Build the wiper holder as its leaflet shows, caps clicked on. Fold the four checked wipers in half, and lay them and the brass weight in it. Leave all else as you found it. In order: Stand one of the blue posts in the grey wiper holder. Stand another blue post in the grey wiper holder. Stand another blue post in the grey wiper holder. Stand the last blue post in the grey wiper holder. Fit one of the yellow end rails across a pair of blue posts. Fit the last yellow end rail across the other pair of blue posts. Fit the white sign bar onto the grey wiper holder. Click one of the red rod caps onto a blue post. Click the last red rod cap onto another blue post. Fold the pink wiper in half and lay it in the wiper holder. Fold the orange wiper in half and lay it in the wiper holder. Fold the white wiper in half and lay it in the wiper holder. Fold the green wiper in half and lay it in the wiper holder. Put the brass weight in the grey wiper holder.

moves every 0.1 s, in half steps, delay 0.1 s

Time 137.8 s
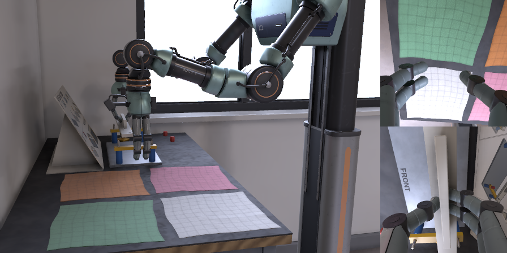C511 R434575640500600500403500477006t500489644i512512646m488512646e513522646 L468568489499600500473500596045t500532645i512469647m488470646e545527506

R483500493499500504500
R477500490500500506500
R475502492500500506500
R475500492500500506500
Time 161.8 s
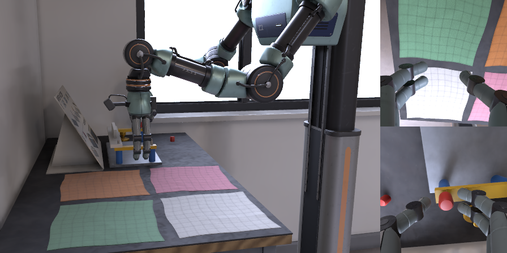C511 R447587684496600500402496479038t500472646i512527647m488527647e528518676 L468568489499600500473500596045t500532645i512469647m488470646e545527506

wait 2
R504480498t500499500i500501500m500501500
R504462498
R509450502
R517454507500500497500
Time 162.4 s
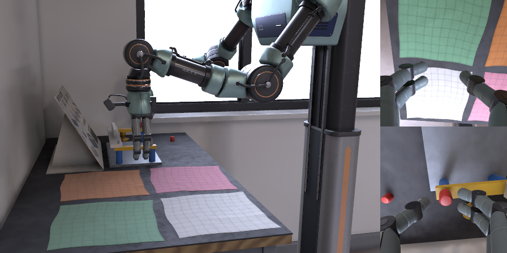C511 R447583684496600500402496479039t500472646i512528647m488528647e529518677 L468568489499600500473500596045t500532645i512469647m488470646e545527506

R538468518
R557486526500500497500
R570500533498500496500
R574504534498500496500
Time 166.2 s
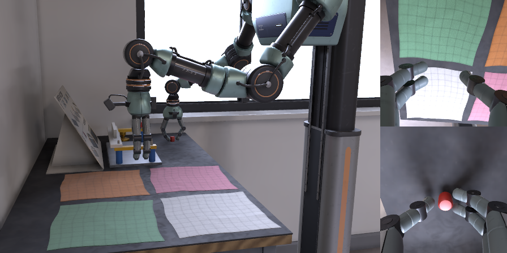C511 R480607699500600500402500479024t500479645i512520646m488519646e552514691 L468568489499600500473500596045t500532645i512469647m488470646e545527506

Rt500504500i500496500m500496500
Rt500504500i500496500m500496500
Rt500504500i500496500m500496500
Rt500504500i500496500m500496500
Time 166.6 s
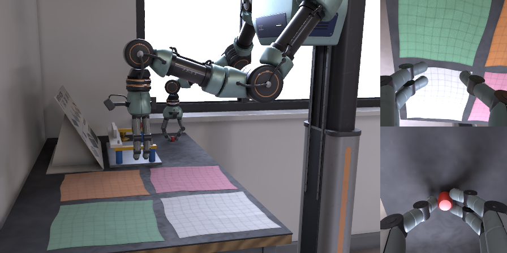C511 R480607699500600500402500479015t500484645i512516646m488515646e552514691 L468568489499600500473500596045t500532645i512469647m488470646e545527506

Rt500499500i500501500m500496500
Rt500509497i500494498m500494498
Rt500518491i500486494m500487494
Rt500520490i500485494m500487494
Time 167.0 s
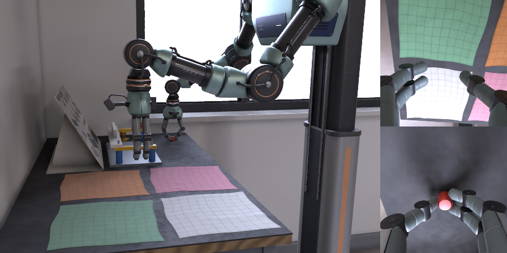C511 R480607699500600500402500479011t500486645i512514646m488513646e552514691 L468568489499600500473500596045t500532645i512469647m488470646e545527506

Rt500516492i500486495m500488495
Rt500517492i500485494m500487495
Ri500484494
Rm500486494
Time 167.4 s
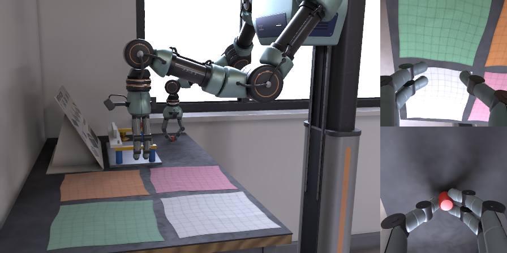C511 R480607699500600500402500479009t500487644i512514646m488512646e552514691 L468568489499600500473500596045t500532645i512469647m488470646e545527506

Rt500518492
Ri500483493m500485493
R501490499t500519491
R501476499m500484493
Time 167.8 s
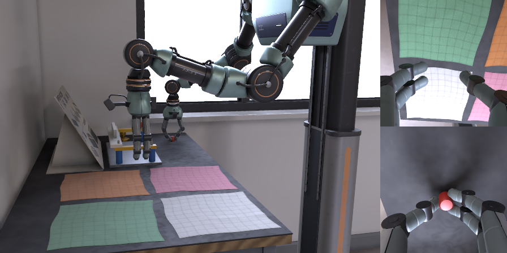C511 R480607699500600500402500479008t500487644i512514646m488512646e552514691 L468568489499600500473500596045t500532645i512469647m488470646e545527506

R501460499t500520490i500482492
R501446493
R497442479t500521490m500484493
R495446458
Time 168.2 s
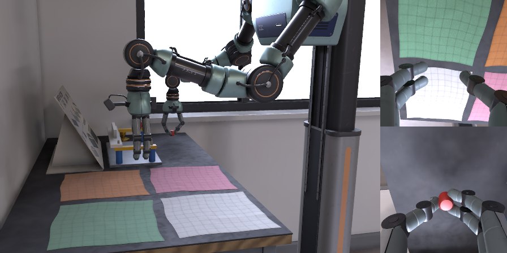C511 R480599698500600500402500479008t500487644i512514646m488512646e553509695 L468568489499600500473500596045t500532645i512469647m488470646e545527506

R492452442t500522489i500481491m500483492
R489454434t500522488i500480491m500482492
R487456430
R489458428
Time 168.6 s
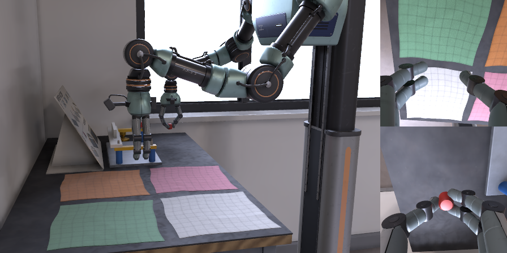C511 R478589687500600500402500479008t500488644i512514646m488512646e553506698 L468568489499600500473500596045t500532645i512469647m488470646e545527506

R487462430
R487466427
R489474426
R490480424
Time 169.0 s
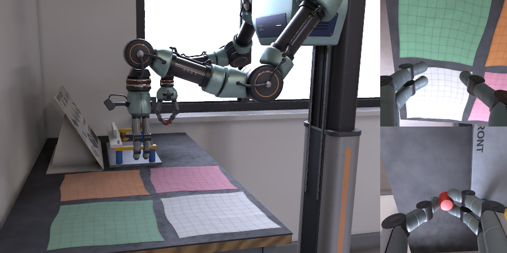C511 R475582672500600500402500479008t500488644i512514646m488512646e552511693 L468568489499600500473500596045t500532645i512469647m488470646e545527506

R488488420
R488494420
R487498419
R488498420
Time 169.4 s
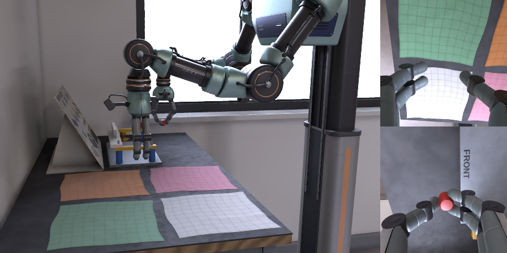C511 R472580656500600500402500479008t500488644i512514646m488512646e549523681 L468568489499600500473500596045t500532645i512469647m488470646e545527506

R488498420
R488498420
R488500417
R488500420
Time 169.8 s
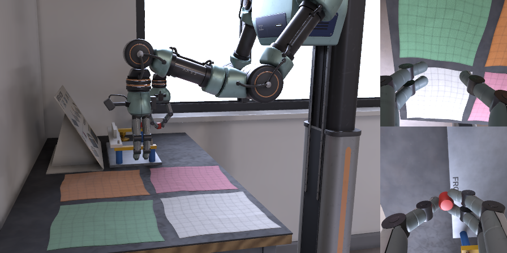C511 R469581640500600500402500479008t500488644i512514646m488512646e546533663 L468568489499600500473500596045t500532645i512469647m488470646e545527506

R488498420
R488498420
R490498421
R490498427
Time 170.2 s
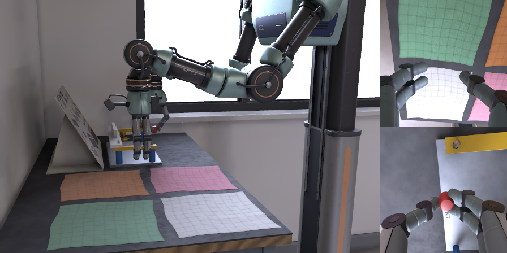C511 R466581624500600500402500479008t500488644i512514646m488512646e543538644 L468568489499600500473500596045t500532645i512469647m488470646e545527506

R491498438i500479490
R494500452
R495498469
hold
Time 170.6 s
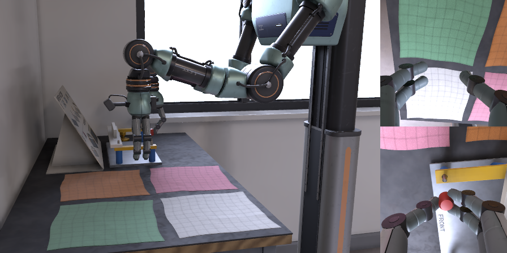C511 R464581612500600500402500479008t500488644i512514646m488512646e541538630 L468568489499600500473500596045t500532645i512469647m488470646e545527506

R501498499
hold
hold
hold
hold
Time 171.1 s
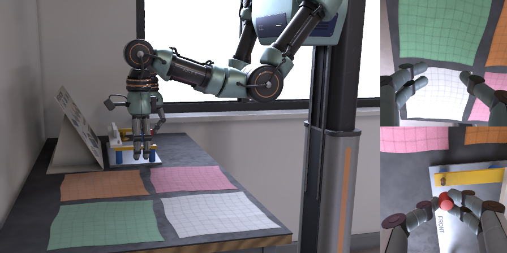C511 R464581611500600500402500479008t500488644i512514646m488512646e540538628 L468568489499600500473500596045t500532645i512469647m488470646e545527506

R501500501
hold
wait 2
R504498496
R506498490499500501500
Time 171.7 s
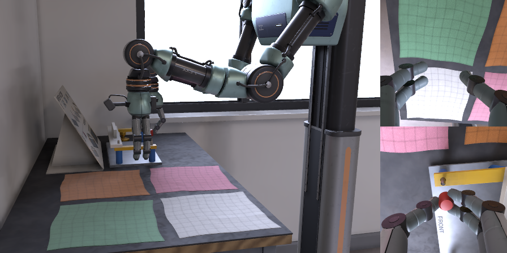C511 R464581611500600500402500479008t500488644i512514646m488512646e540538628 L468568489499600500473500596045t500532645i512469647m488470646e545527506

R509500484497500503500
R510500480498500506500
R510500480
R509500484499500504500
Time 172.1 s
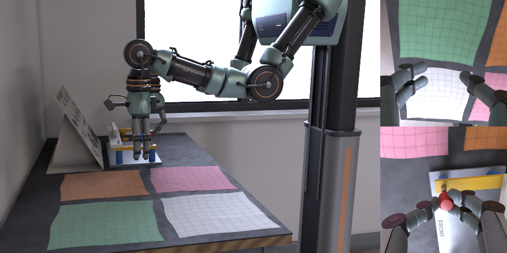C511 R465581607497600499402497479008t500488644i512514646m488512646e543538626 L468568489499600500473500596045t500532645i512469647m488470646e545527506

hold
hold
hold
hold
R501502501
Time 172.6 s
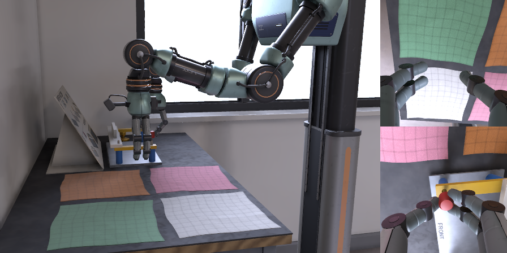C511 R466582606496600498402496479008t500488644i512514646m488512646e545539624 L468568489499600500473500596045t500532645i512469647m488470646e545527506

R503504500
R503508500
R503508500
R501508501
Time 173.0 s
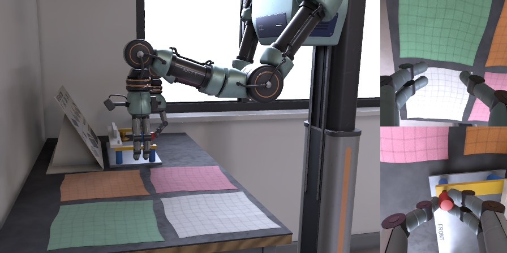C511 R466583606496600498402496479008t500488644i512514646m488512646e545539624 L468568489499600500473500596045t500532645i512469647m488470646e545527506

R501506501
R503508500
R503508500
R503508500
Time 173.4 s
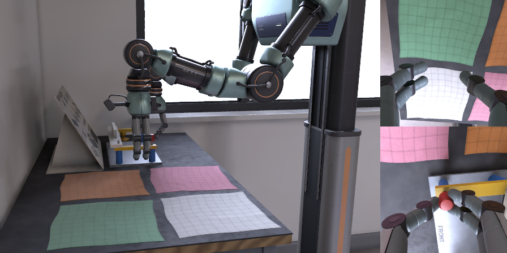C511 R466585606496600498402496479008t500488644i512514646m488512646e545539624 L468568489499600500473500596045t500532645i512469647m488470646e545527506

R503506500
R501506499
R501508499
R501508499
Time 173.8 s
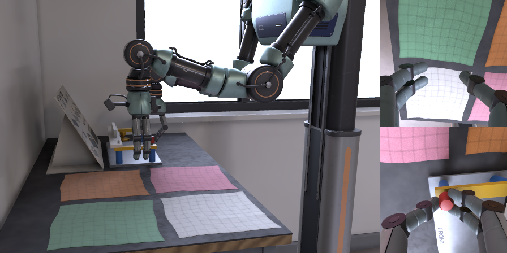C511 R466587606496600498402496479008t500488644i512514646m488512646e545539624 L468568489499600500473500596045t500532645i512469647m488470646e545527506

R503508500
R504508498
R504510498
R501498499t500521489m500481491
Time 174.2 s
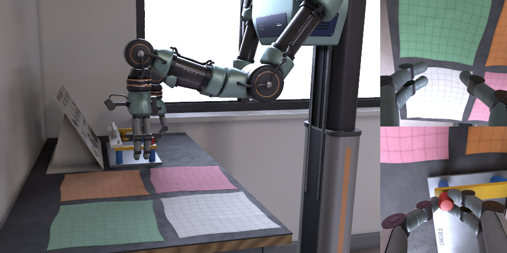C511 R466588606495600498402495479008t500488644i512513646m488512646e545539624 L468568489499600500473500596045t500532645i512469647m488470646e545527506

hold
hold
hold
hold
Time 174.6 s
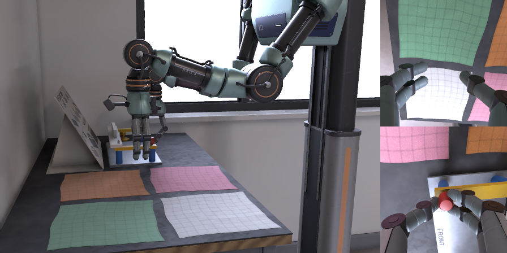C511 R465588606496600498402496479008t500487644i512513646m488512646e545539624 L468568489499600500473500596045t500532645i512469647m488470646e545527506

hold
R503500497t500526486i500476488m500479490
R503506497t500527485i500475487m500478489
R503512497
R503514497
R503514497
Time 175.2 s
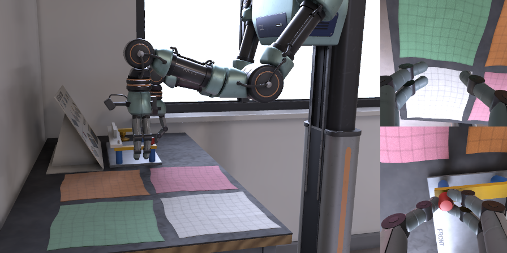C511 R466588606496600498402495479007t500488644i512513645m488511645e545539624 L469568489499600500473500596045t500532645i512469647m488470646e545527506

hold
R503516497
Rt500528483i500478489
hold
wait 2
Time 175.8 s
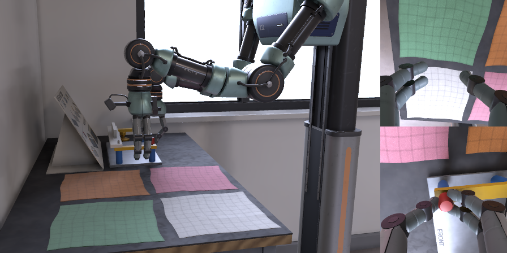C511 R465588606495600498402495479007t500488644i512513645m488511645e545539624 L469568489499600500473500596045t500532645i512469647m488470646e544527506

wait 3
R501506499
R503510497
hold
R503510497499500499500
R503508497
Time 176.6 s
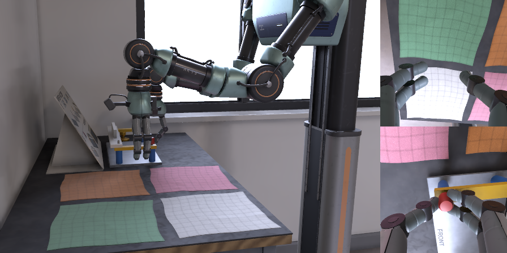C511 R465588606495600498402495479007t500488644i512513645m488511645e545539624 L468568489499600500473500596045t500532645i512469647m488470646e544527506

R503506497
R503504497
hold
hold
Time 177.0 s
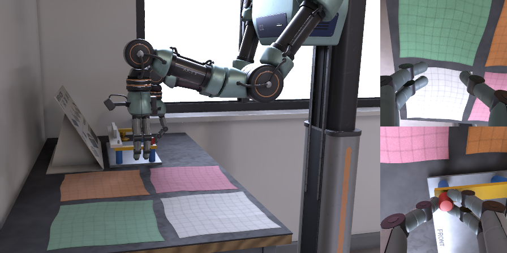C511 R465588606496600498402496479007t500488644i512513645m488511645e545539624 L468568489499600500473500596045t500532645i512469647m488470646e544527506

R504502498
R504500498
R503498497
hold
R504496498
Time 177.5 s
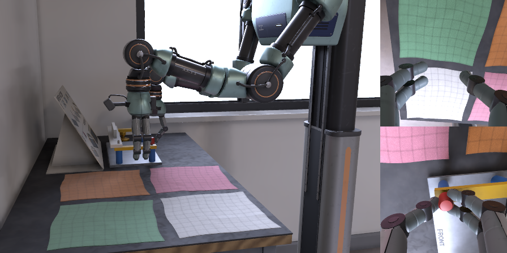C511 R466588606496600498402496479007t500488644i512513645m488511645e545539625 L468568489499600500473500596045t500532645i512469647m488470646e545527506

R504494498
R504492498
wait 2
R503496500
hold
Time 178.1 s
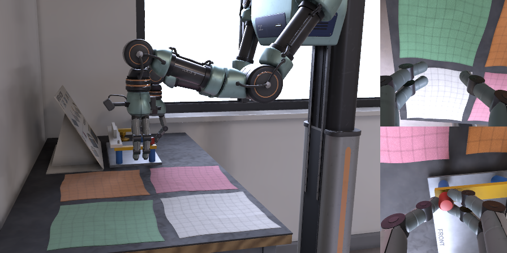C511 R466588606496600498402496479007t500488644i512513645m488511645e545539625 L468568489499600500473500596045t500532645i512469647m488470646e545527506

hold
hold
R503498500
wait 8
Rt500516493i500486495m500487495
Rt500502500i500499500m500499500
Rt500499500i500501500m500501500
Rt500498500i500502500m500502500
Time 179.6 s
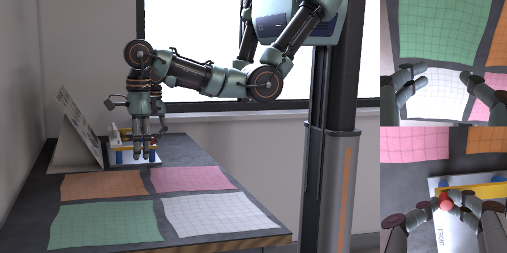C511 R466588606496600498402496479009t500487644i512514646m488512646e545539625 L468568489499600500473500596045t500532645i512469647m488470646e545527506

Rt500497499i500503499m500503499
Rt500492500i500507500m500508500
Rt500489500i500512500m500513500
Rt500491501m500513501
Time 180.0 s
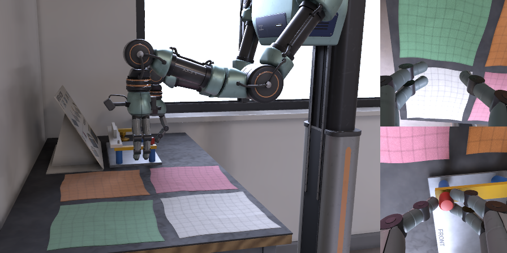C511 R466588606496600498402496479017t500483644i512518646m488516646e545539625 L468568489499600500473500596045t500532645i512469647m488470646e545527506

Rt500494501i500505501m500507501
Rm500502501
R500490500t500497500i500501500m500501500
R501474499t500497500i500501500
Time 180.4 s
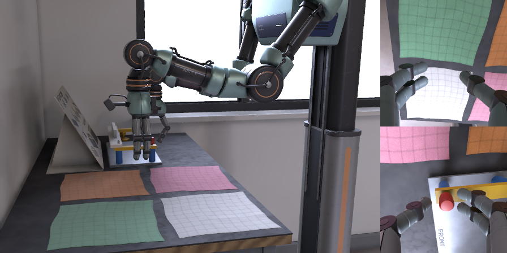C511 R466588606496600498402496479036t500474645i512527647m488527647e545539625 L468568489499600500473500596045t500532645i512469647m488470646e545527506

R500458497
R497448497
R485446492
R468450482501500499500
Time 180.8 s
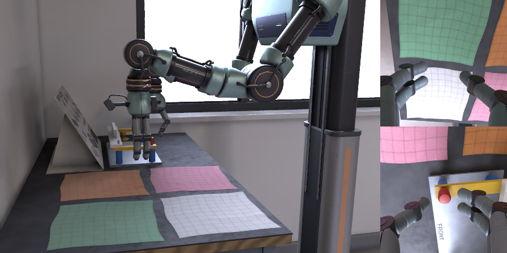C511 R465581606496600498402496479040t500471645i512528647m488528647e544538624 L468568489499600500473500596045t500532645i512469647m488470646e545527506

R452456476503500497500
R445460472503500497500
R446462471501500496500
R449464470
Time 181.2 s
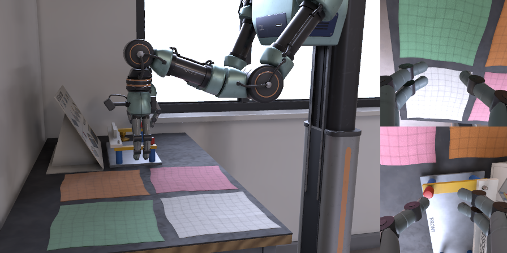C511 R456572601498600499402498479040t500471645i512528647m488528647e533534619 L468568489499600500473500596045t500532645i512469647m488470646e545527506

R455468476501500499500
R465476482501500499500
R477482487
R490490494
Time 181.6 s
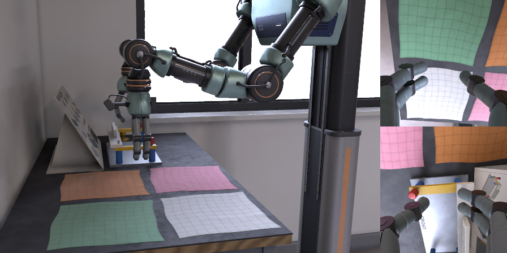C511 R447566596500600500402500479040t500471645i512528647m488528647e522528615 L468568489499600500473500596045t500532645i512469647m488470646e545527506

hold
hold
hold
Rt500494503i500506502m500506502
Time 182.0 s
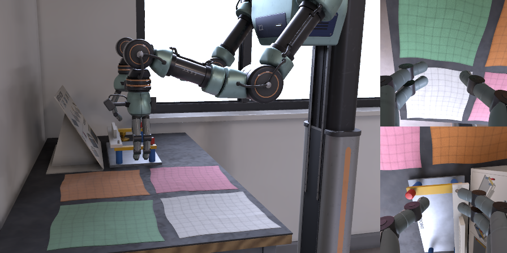C511 R445565595500600500402500479040t500471645i512528647m488528647e520526614 L468568489499600500473500596045t500532645i512469647m488470646e545527506

Rt500480505i500520504m500520504
Rt500468503i500533502m500530502
Rt500464498i500534499m500538498
Ri500529496m500529496
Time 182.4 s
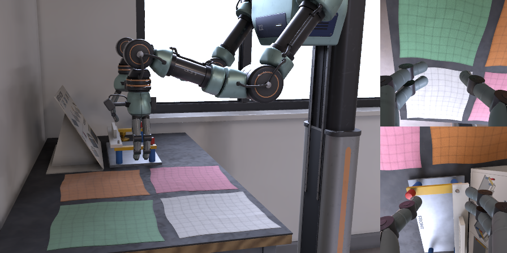C511 R445565595500600500402500479075t500453650i512545651m488545650e520526614 L468568489499600500473500596045t500532645i512469647m488470646e545527506

Rt500484497
Rt500491498
hold
Rt500499499
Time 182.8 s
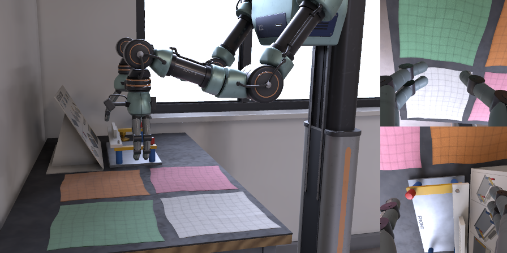C511 R445565595500600500402500479126t500426646i512573647m488573647e520526614 L468568489499600500473500596045t500532645i512469647m488470646e545527506

Lt500505502i500495502m500494502
Lt500519504i500481503m500481503
Lt500531503i500469502m500471502
Lt500536498i500468499m500463498
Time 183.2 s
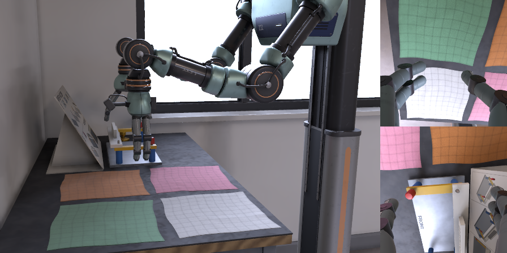C511 R445565595500600500402500479126t500425645i512574647m488573646e520526614 L468568489499600500473500596057t500538648i512464649m488464648e545527506

Lt500524497i500473497m500473497
Lt500515497m500484497
Lt500508498
hold
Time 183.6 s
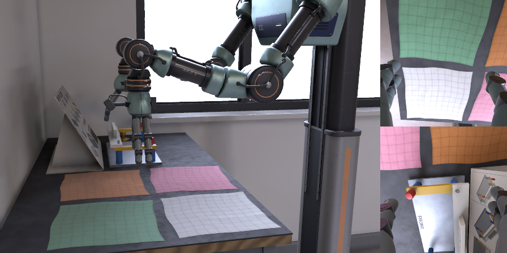C511 R445565595500600500402500479126t500425645i512574647m488573646e520526614 L468568489499600500473500596126t500572647i512429648m488428647e545527506

Lt500501500
Lt500499500 B494499500
B483497500
B468494499
